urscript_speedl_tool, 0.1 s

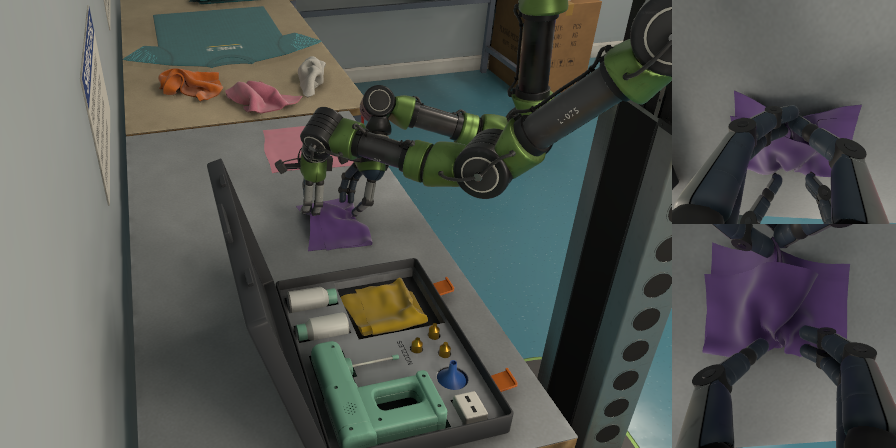R 37 835 1331, -36 93 -3, -37 -11 92, 34, tips 0 -26 146, 12 25 147, -12 25 147. L -60 825 1287, -9 99 -6, -20 4 98, 0, tips 0 13 143, 12 7 143, -12 -2 144. Base. Camera 884, 0 56 83, 100 0 0

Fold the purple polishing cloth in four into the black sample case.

speedl(in_tool([-0.016, -0.002, 0.040, -0.04, -0.03, 0.01]), a=5) # right
rq_move(186) # right
set_thumb([0.000, 0.000, 0.000]) # right
set_index([0.000, 0.000, 0.000]) # right
set_middle([0.000, 0.000, 0.000]) # right
speedl(in_tool([0.000, 0.000, 0.000, 0.00, 0.00, 0.00]), a=5) # left
rq_move(255) # left
set_thumb([0.000, 0.000, 0.000]) # left
set_index([0.000, 0.000, 0.000]) # left
set_middle([0.000, 0.000, 0.000]) # left
set_base([0.000, 0.000, 0.00])
